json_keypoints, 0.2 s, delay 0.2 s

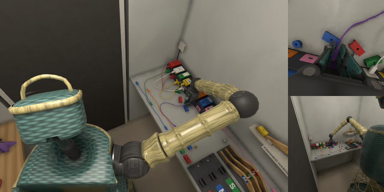R 603 -644 46, 0 0 -100, 90 44 0, 16. Base. Camera -157 -211 1180, 58 -6 -81, -2 -100 6
{"arm": {"points": [603.2, -643.7, 166.0, 586.7, -652.1, 46.1, 619.0, -636.1, 46.0]}, "base": [0.0, 0.0, 0.000]}

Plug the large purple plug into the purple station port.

{"arm": {"points": [608.4, -649.5, 165.1, 598.8, -653.9, 45.2, 616.8, -645.1, 45.1]}, "base": [0.1, 0.0, 0.001]}
